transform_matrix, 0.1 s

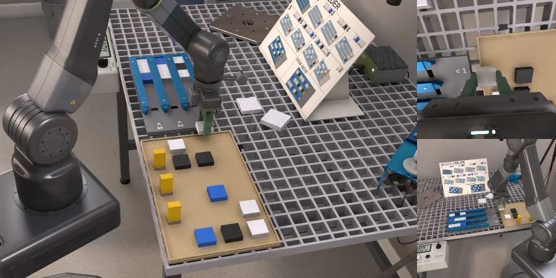R 480 -53 911, 0 -1 -100, -44 -90 1, 39. Camera -273 -863 1771, 53 56 -63, 76 -65 6
matrix: 0.896 -0.443 -0.004 0.480 -0.443 -0.896 -0.008 -0.053 0.000 0.009 -1.000 0.911; gripper: 0.039

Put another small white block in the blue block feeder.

matrix: 0.896 -0.443 -0.001 0.507 -0.443 -0.896 -0.001 -0.007 -0.001 0.002 -1.000 0.908; gripper: 0.001
